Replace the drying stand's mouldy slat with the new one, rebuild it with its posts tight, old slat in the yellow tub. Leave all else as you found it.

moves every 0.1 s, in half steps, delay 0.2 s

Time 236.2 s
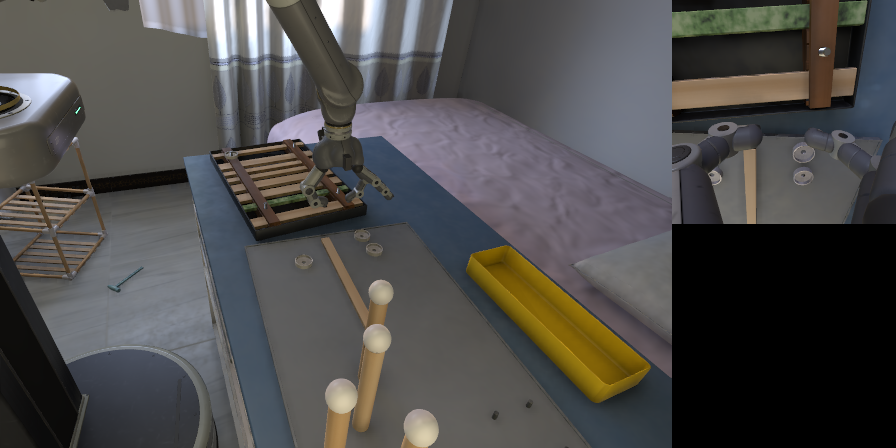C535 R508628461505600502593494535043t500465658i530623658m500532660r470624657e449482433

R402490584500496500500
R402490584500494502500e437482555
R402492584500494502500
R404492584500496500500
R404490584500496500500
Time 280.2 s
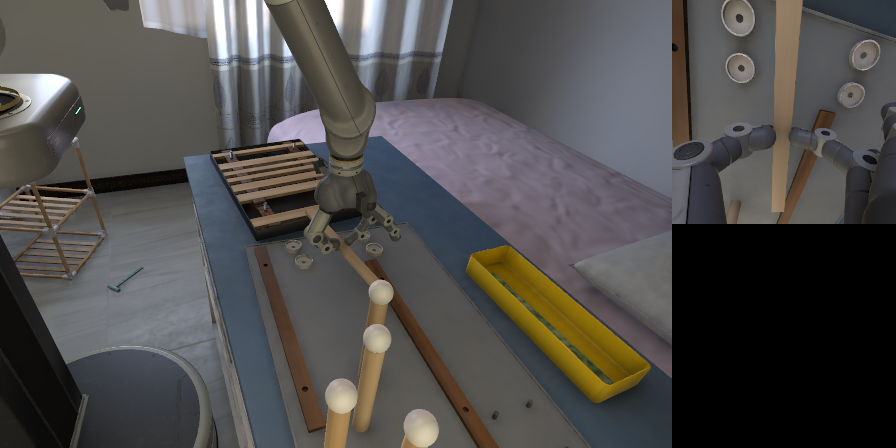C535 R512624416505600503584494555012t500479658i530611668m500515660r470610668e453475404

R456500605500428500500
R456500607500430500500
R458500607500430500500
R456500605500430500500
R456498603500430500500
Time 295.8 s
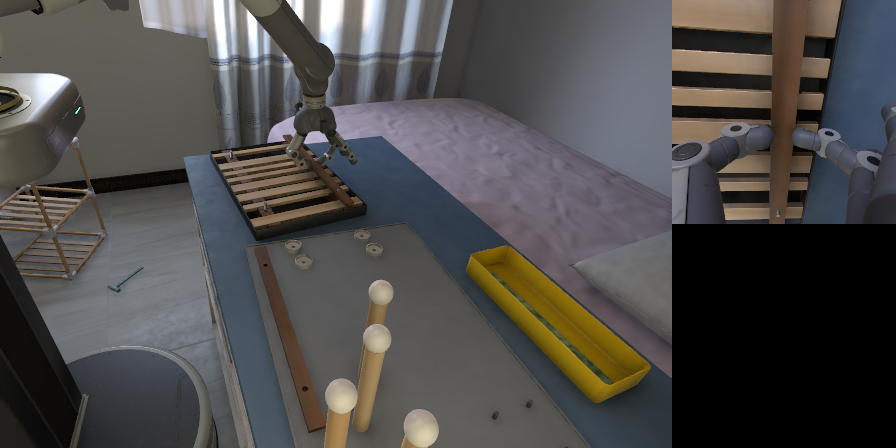C535 R495632515504600503589495546018t500477658i530611667m500519660r470610668e436499462

R502502500
R502502498
R500502496
R498502496
R498502498
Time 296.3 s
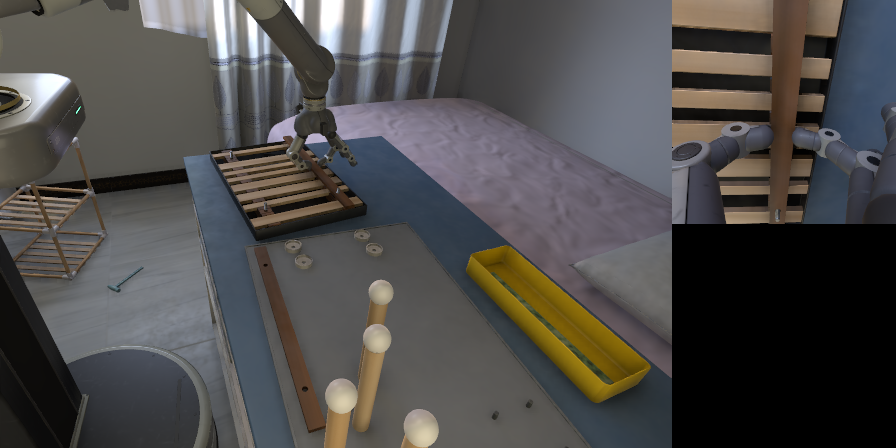C535 R495633515505600503588495546018t500477658i530611667m500519660r470610668e436501462

R498502502
hold
R500502502
R500502500
R500504498
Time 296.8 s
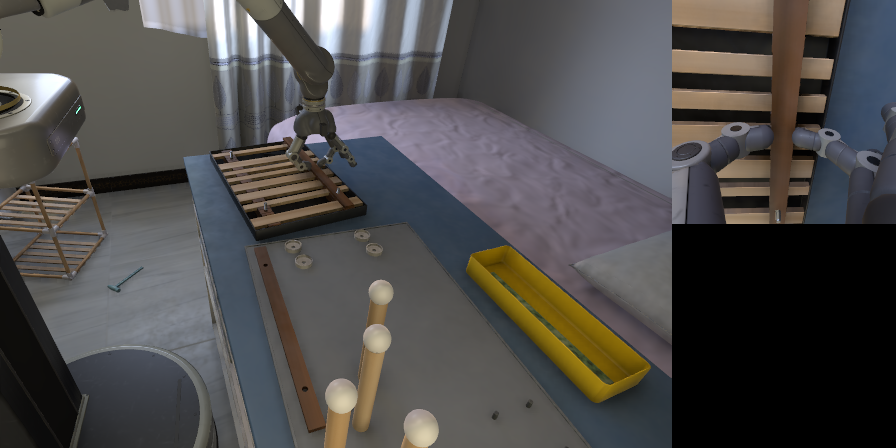C535 R495634515505600503589495546018t500477658i530611667m500519660r470610668e436501462

R500504498
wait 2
R500498498
R500494498
R500494500
hold
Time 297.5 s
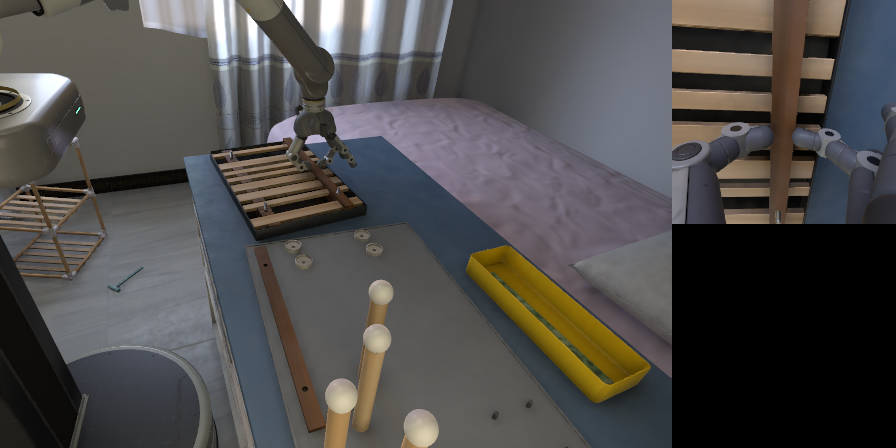C535 R495634515505600503589495546018t500477658i530611667m500519660r470610668e436501462

hold
R500498500
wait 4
R502500502
hold
hold
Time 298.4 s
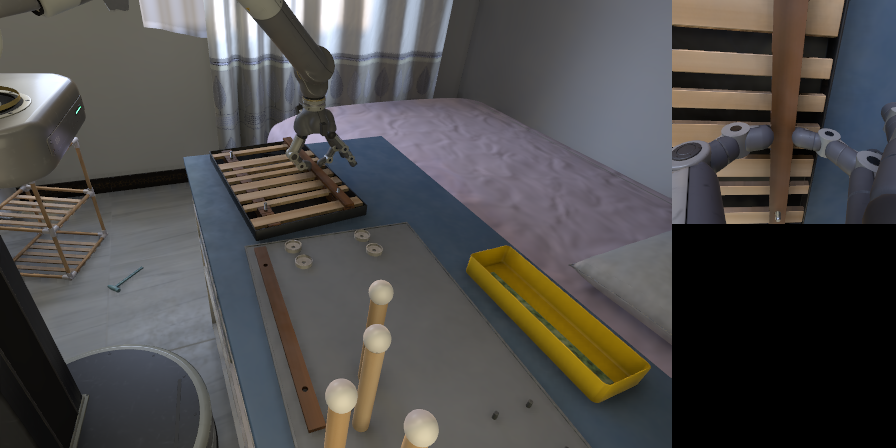C535 R495633515505600503589495546018t500477658i530611667m500519660r470610668e436501462

R500500498
R498500496
R498500498
R498500502
R500502504
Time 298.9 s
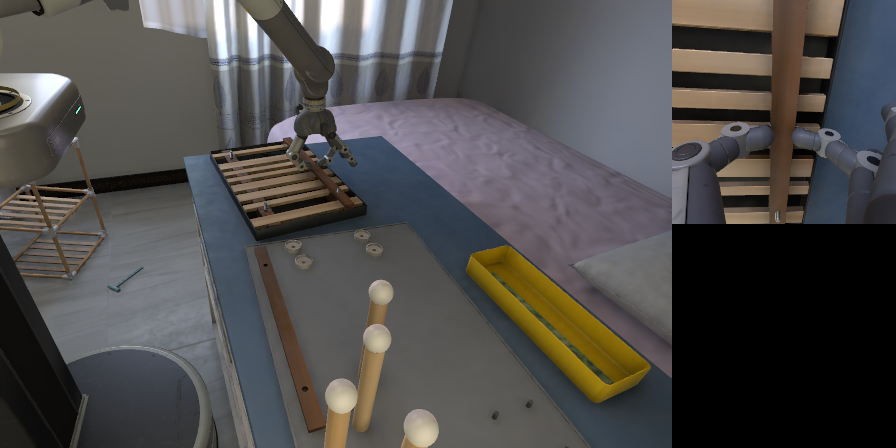C535 R495634515505600503589495546018t500477658i530611667m500519660r470610668e436501462

hold
R500502500
R500504498
R500504498
hold
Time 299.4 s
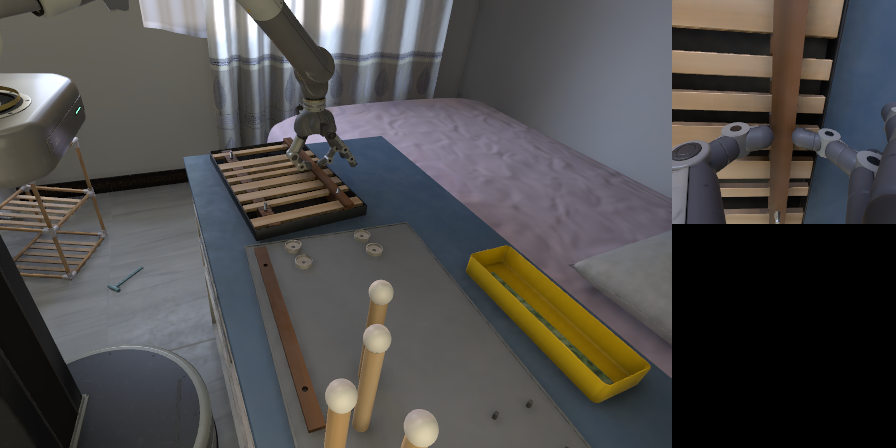C535 R495634515505600503589495546018t500477658i530611667m500519660r470610668e436501462

R500500500
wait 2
Rt500501500m500498499
Rt500500501m500499500
Rt500498500m500502500
Rt500497500m500504500
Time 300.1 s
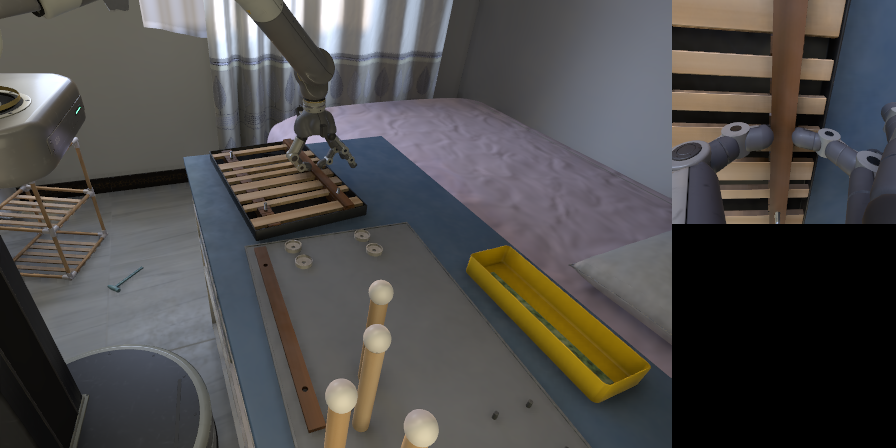C535 R495635515505600503588495546018t500477658i530611667m500518660r470610668e436502462

Rt500494499i500503498m500507500r500503498
Rt500496500i500508495m500506500r500508494
Ri500510493r500510492
Rt500499500i500509493r500510492
R500492498i500506495
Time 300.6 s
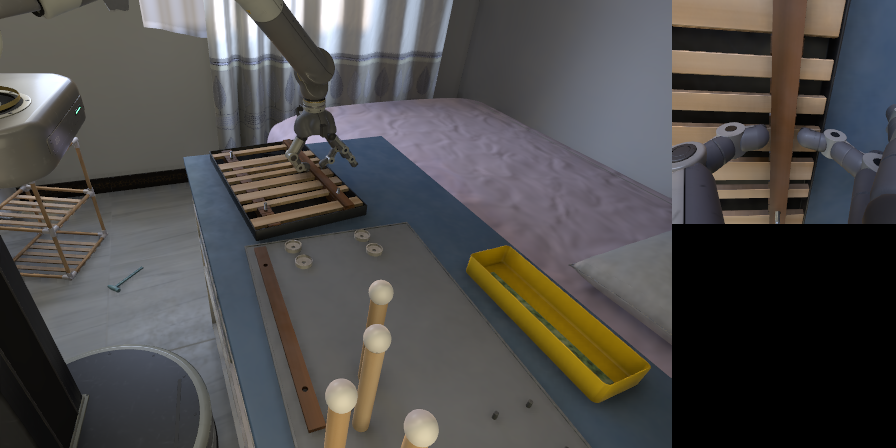C535 R495635515505600503588495546029t500472658i530617664m500525660r470615665e436502462

R500478498r500504497
R498462488i500502498r500502498
R499448470
R497458438498502500500
R494480408r500504496
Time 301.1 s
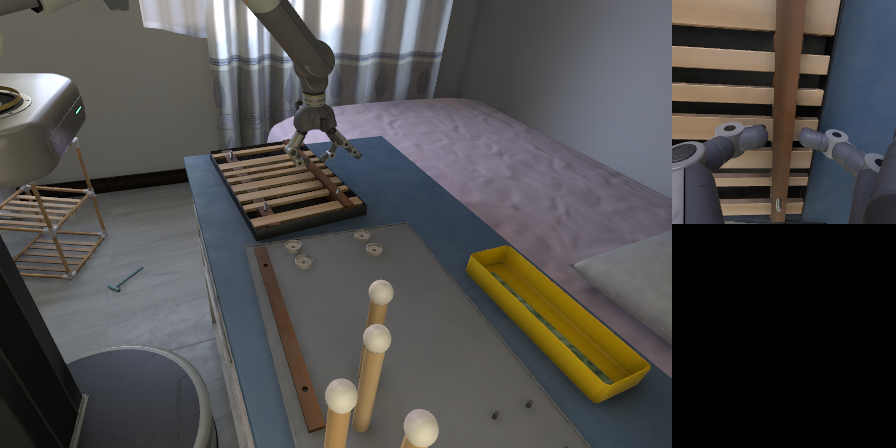C535 R495629513505600503588495546031t500471658i530624658m500526660r470623658e435498461

R493498386500504502500r500505496
R493502376500504502500
R493504370500504500500r500503497
R491504372500504500500
R491504372498506502500
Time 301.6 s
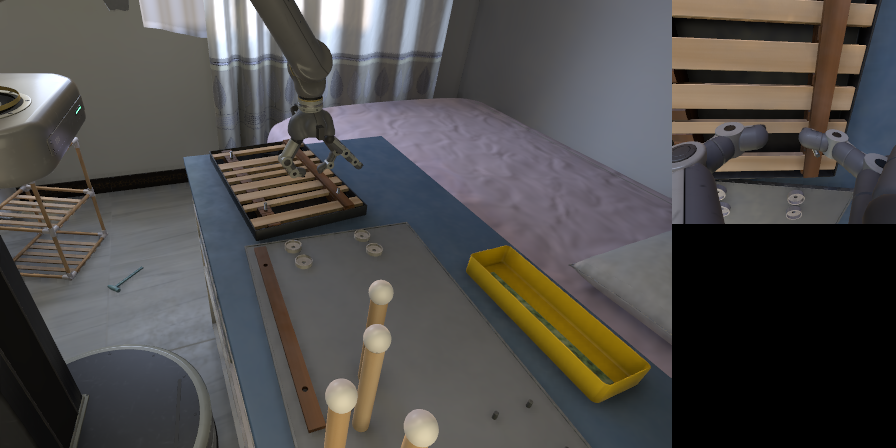C535 R493625485505600503590494544031t500471658i530624657m500526660r470625657e437481449

R493504372
R493506372498504500500
R491506370500504500500
R491504372500504502500
R493504372500504502500
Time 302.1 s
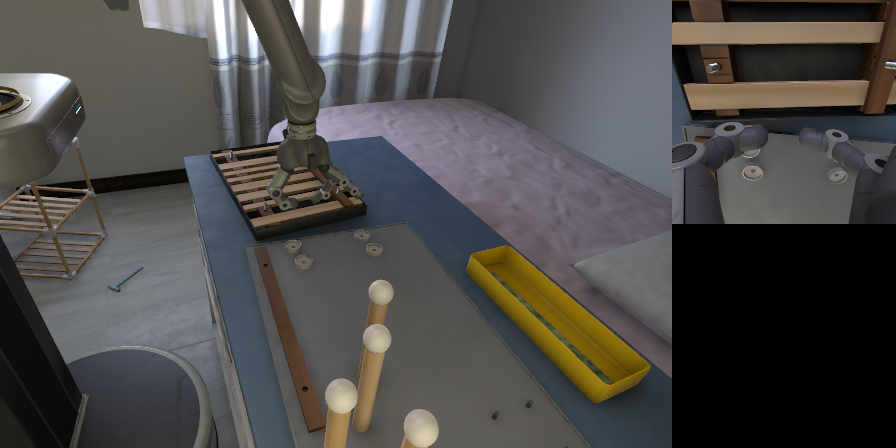C535 R491626453505600502591494540031t500471658i530624657m500526660r470625656e442472431

R493504372498506500500
R491504372
R493504372500504500500
R493506372500504502500
R491506374500506502500
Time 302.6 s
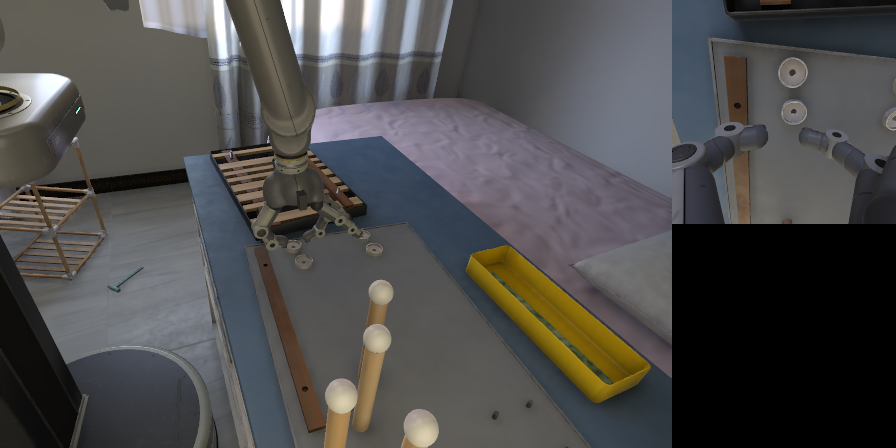C535 R489627414505600502593494537031t500471658i530624657m500526660r470625656e447467408

R493506378
R494516396498504500500
R496534426
R497542458
R498538484
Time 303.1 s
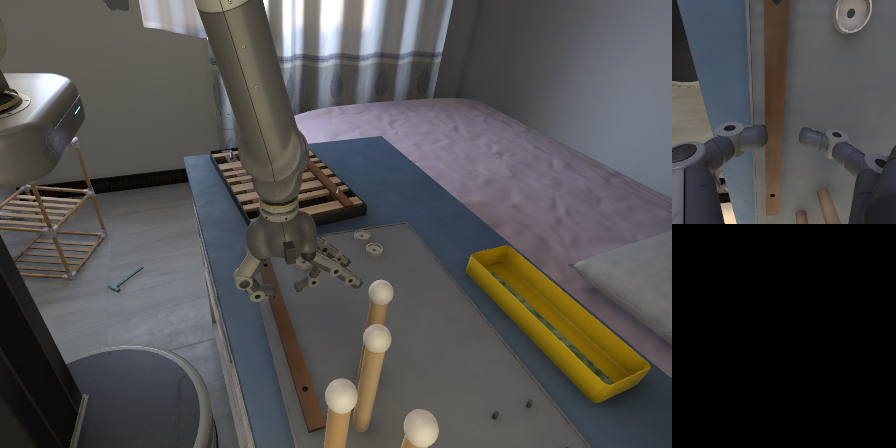C535 R487631382505600502594495533031t500471658i530624657m500526660r470625656e449468383

R500524496
R500510500
hold
hold
R500500500t500501500m500499500
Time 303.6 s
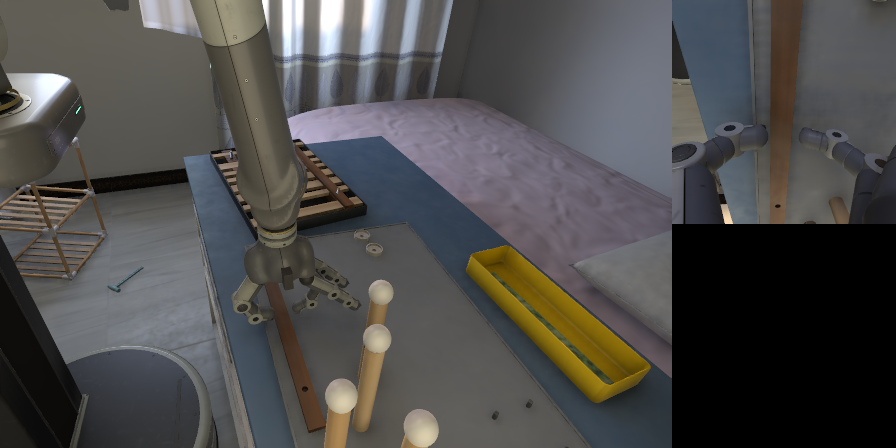C535 R487638378505600501594495533031t500471658i530624657m500526660r470625656e453475379

R502510500t500505500m500495500
R502518498t500505500
R500514498m500495500
Rt500503500m500495500
Rt500503500m500495500
R500500500t500503500m500495500
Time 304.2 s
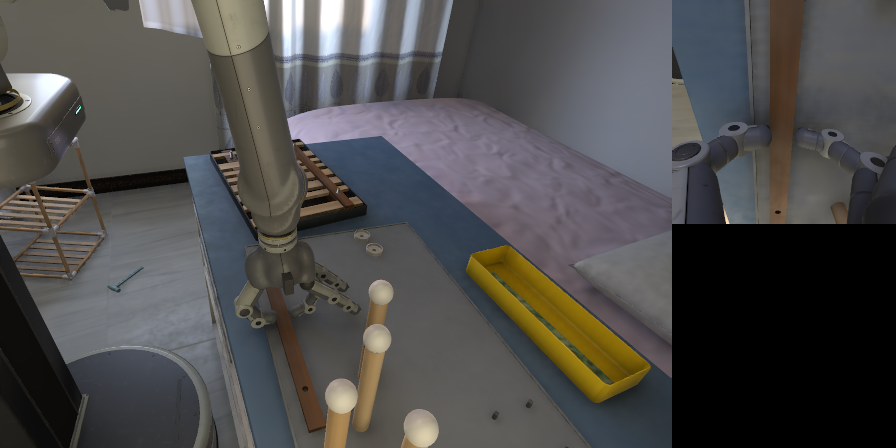C535 R487640378505600501594495533023t500475658i530624657m500522660r470625656e455477379

Rt500499500m500499500
Rt500501499i500497503m500497498r500496503
Ri500493506r500493506
Rt500503499i500493506m500496498r500493506
R500498500r500494505
R500496500i500495503r500492506
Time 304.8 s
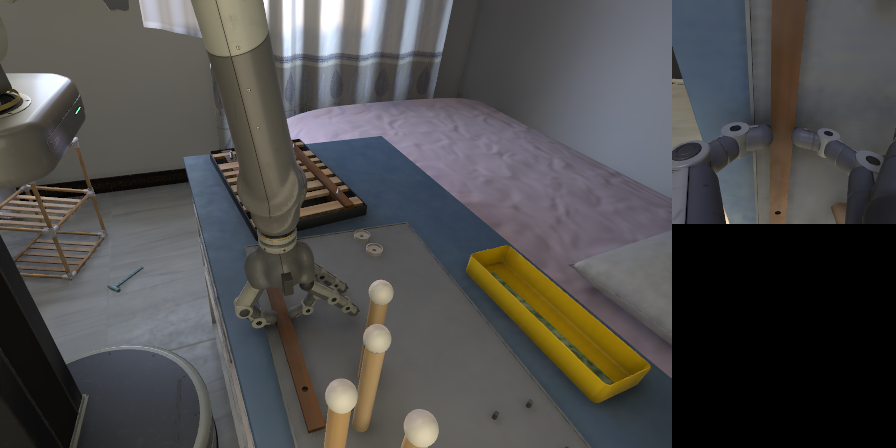C535 R487641378505600501594495533018t500476658i530623658m500518660r470623658e455477379

R500492500i500496503
R500490500i500495503
hold
Ri500497502r500498501
R500498500
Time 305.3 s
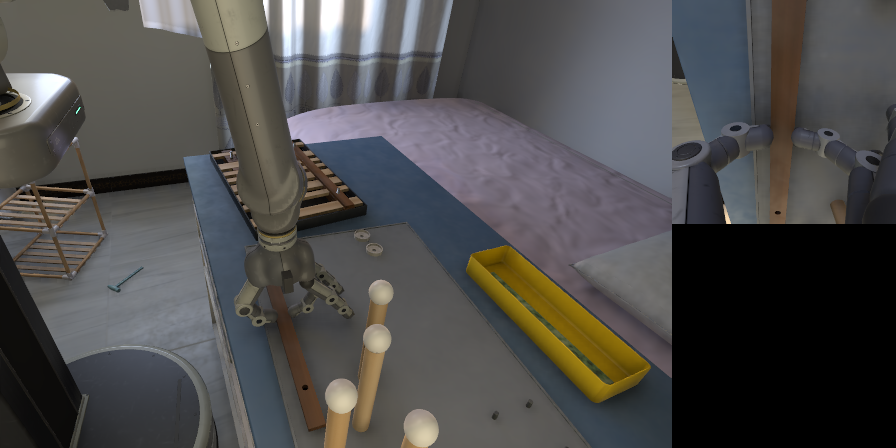C535 R487639378505600501594495533018t500477659i530614666m500518660r470612667e454476379

hold
hold
hold
R500490500
R500478504
R496462514
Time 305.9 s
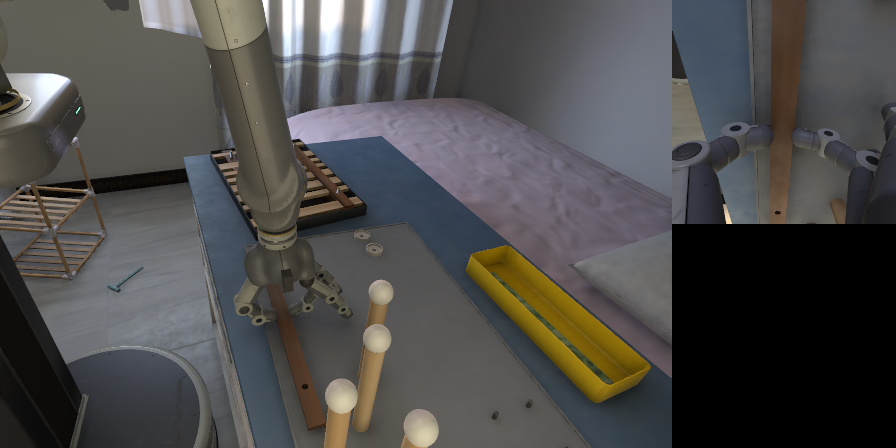C535 R487639378505600501594495533018t500477659i530611667m500518660r470610668e454475379

R489456528500498500500
R483464552
R476476577500498500500
R472484597500496500500
R466488609500496502500
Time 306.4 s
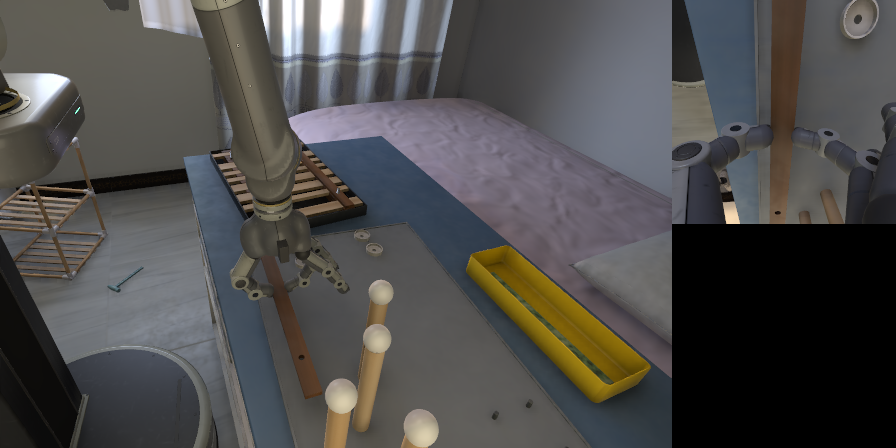C535 R484629386505600501594495533018t500477659i530611667m500518660r470610668e448468384

R463490615500496502500
R463490617500494500500
R463488615502494500500
R463488615502496500500
R463490615500496500500
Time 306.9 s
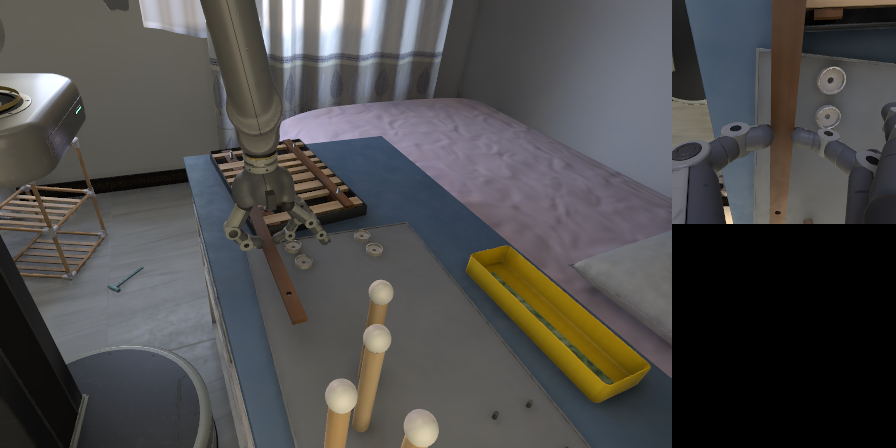C535 R475626414505600501593495537018t500477659i530611667m500518660r470610668e443463407

R463490617500496500500
R463488615500496502500
R465488613502496500500
R465488615502494500500
R463488615
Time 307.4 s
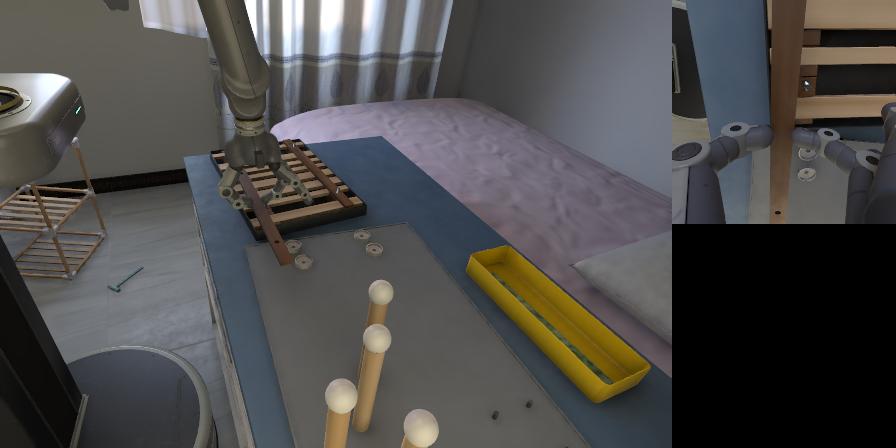C535 R464623449504600502591495541018t500477659i530611667m500518660r470610668e432461431

R463488615500496500500
R466490611500496500500
R470494597500496500500
R474502581502496500500e463518545
R483520558e479526540
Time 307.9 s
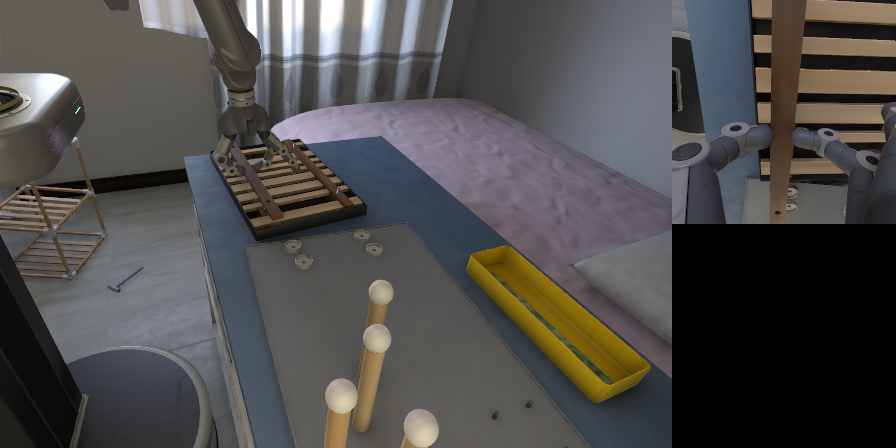C535 R454620480504600502590495544018t500477659i530611667m500518660r470610668e418463448

R489536534e499532532
R498536516e510528520
R500526504e512518510
R498512498e508508502
Re504502498
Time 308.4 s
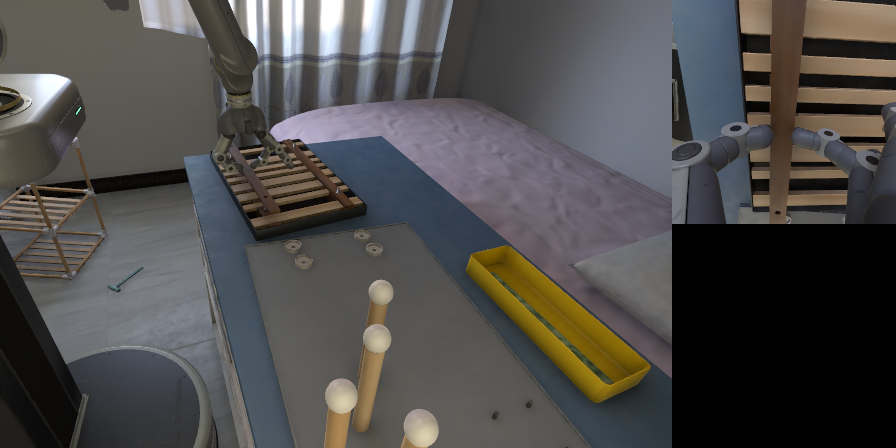C535 R451627492504600502589495545018t500477659i530611667m500518660r470610668e413470459

hold
hold
hold
R502500500
R502502500
R500504500498498500500
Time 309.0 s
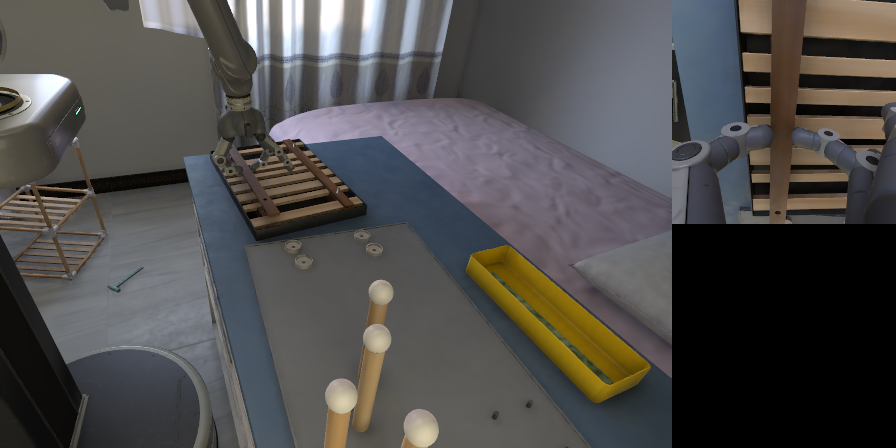C535 R451628492504600503589495545018t500477659i530611667m500518660r470610668e414471459

R498506500
R500508500
R500508500
R500508500
R500508500
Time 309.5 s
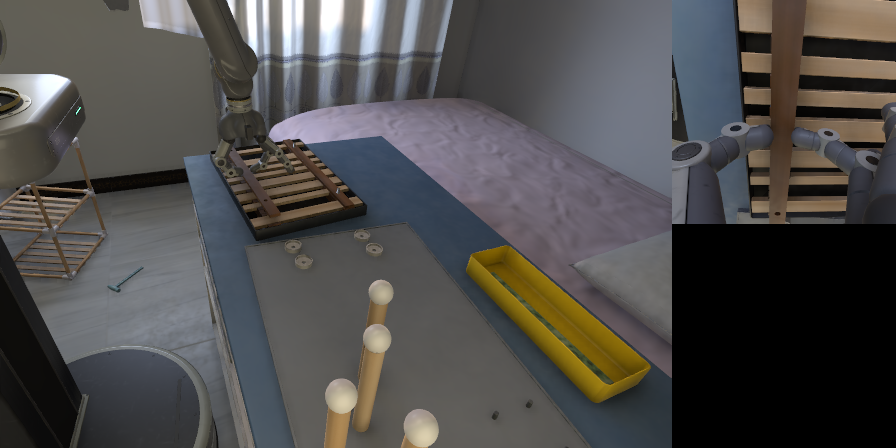C535 R451629492504600502589495546018t500477659i530611667m500518660r470610668e415472460

R500508500
R500508500
R500508500
R500508500
R502506500
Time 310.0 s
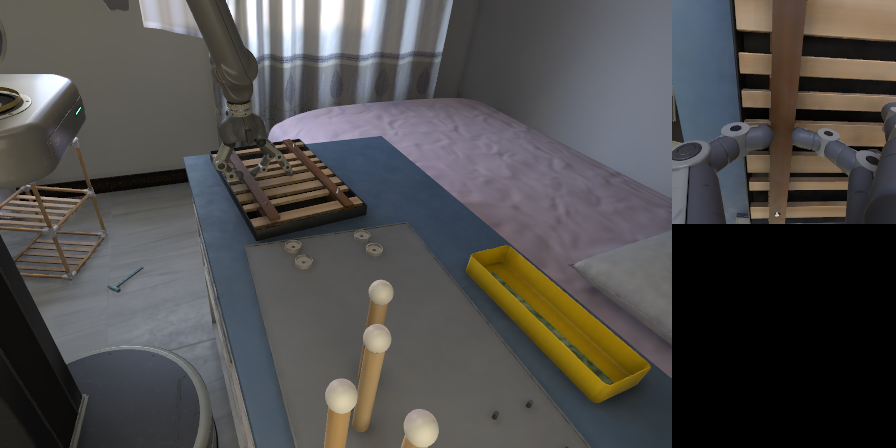C535 R451632492504600502589495546018t500477659i530611667m500518660r470610668e415474461

R502504500
R502502498
hold
R500502498
R498502498
R498502500
